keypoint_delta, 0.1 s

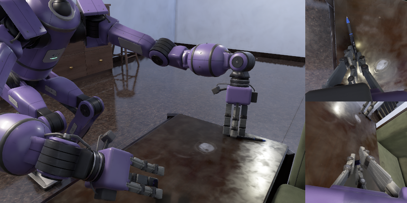R 4 420 492, 74 55 38, 66 -52 -54, 8. L 294 440 783, -5 98 -20, -31 -20 -93, 8. Camera 463, 0 38 92, 100 0 0

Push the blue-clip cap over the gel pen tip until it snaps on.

R500492500505496496495504504 L500491500502502507498498493
